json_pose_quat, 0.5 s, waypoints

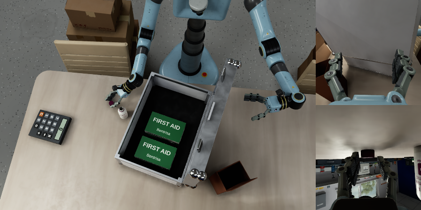R 596 -486 25, 48 -69 -54, 82 57 1, 42. L 675 257 354, 23 -97 -9, -94 -20 -27, 104. Camera 1193 -89 1637, -36 -6 -93, -11 99 -2
{"right": {"position": [0.596, -0.486, 0.025], "rotation": [0.425, 0.406, 0.779, -0.218], "gripper": 0.042}, "left": {"position": [0.675, 0.257, 0.354], "rotation": [0.342, 0.511, -0.531, 0.583], "gripper": 0.104}}

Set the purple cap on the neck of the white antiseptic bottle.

{"right": {"position": [0.596, -0.486, 0.026], "rotation": [0.274, 0.442, 0.843, -0.139], "gripper": 0.048}}
